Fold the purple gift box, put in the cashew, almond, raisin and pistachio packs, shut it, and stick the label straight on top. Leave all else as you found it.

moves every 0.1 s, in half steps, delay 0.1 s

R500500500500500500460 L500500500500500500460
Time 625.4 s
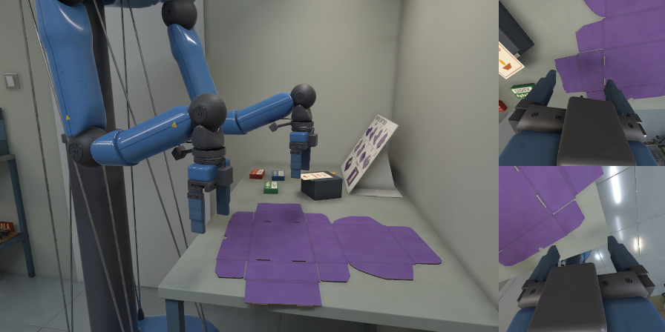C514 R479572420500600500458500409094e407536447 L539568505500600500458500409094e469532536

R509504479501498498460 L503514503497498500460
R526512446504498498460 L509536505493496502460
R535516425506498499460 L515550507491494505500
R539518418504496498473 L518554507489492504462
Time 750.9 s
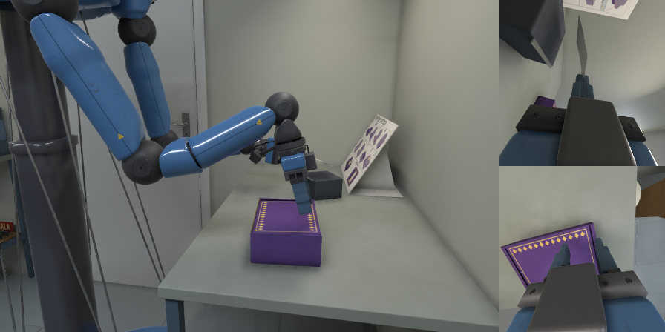C514 R532570434525597493481498402050e442541431 L548564549585509449513401504000e427549542

hold
R503490497500492487475 L486498460500504500500
R505480494500486474500 L470498419500510500500
R501484493500490482500 L463498403500512500500
L462496404500510500500
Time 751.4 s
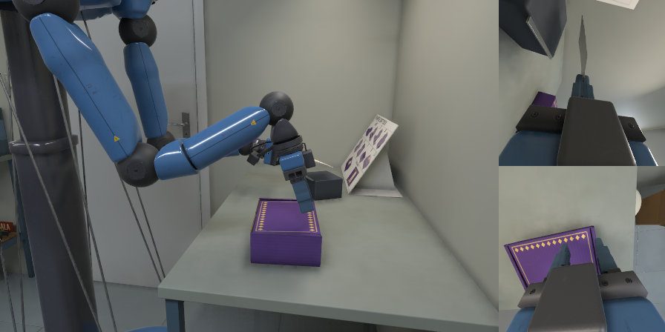C514 R533568434534594494486499401050e438543430 L545564540583510446514401503000e423550539

L463498406500510500500
L465500407500512500500
L466500405500512500500
L463498406500512500500
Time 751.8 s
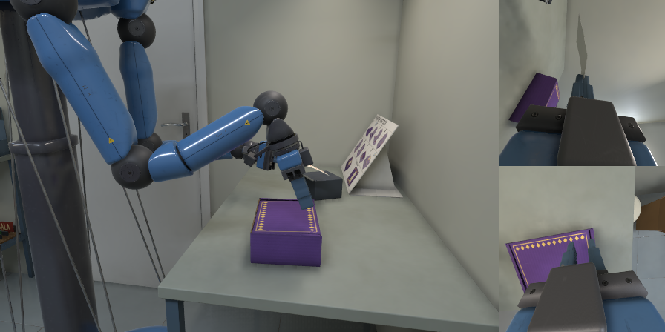C514 R532567433537593495488499401025e437544430 L537563519579510439514401502000e413551535

L463498406498512499500
R498498499501500498500 L463498406498512499500
L463498406500510500500
R500500500 L463496406500510500500
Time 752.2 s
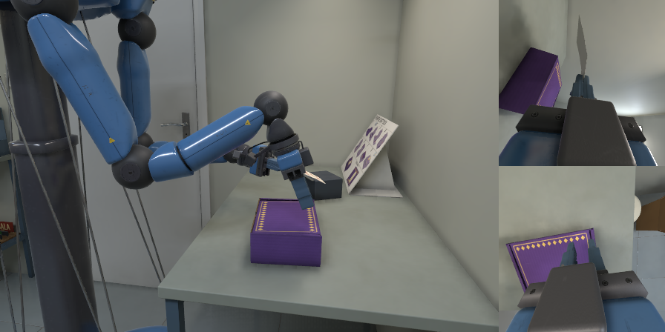C514 R532567433537593495488500401025e437544430 L529563498574509433514401501000e406550534

L465500407500512500500
L465498407500512500500
R500500500 L463498406500512500500
L463498406500512500500
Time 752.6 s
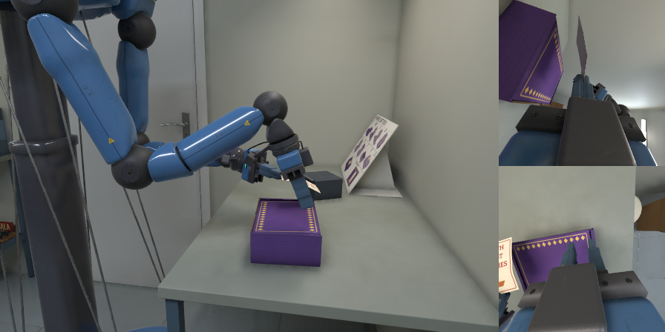C514 R532567433537593495488500401025e437544430 L521563477568510427514401500000e403550537

L463498406500512500500
L467498414500510500500
L480500448500506500500
L493500484
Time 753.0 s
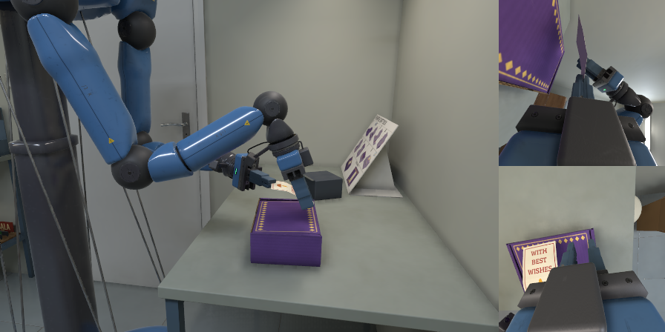C514 R532568433537593495488500401025e437544430 L513563457562510422514401499000e405550538

hold
hold
hold
hold
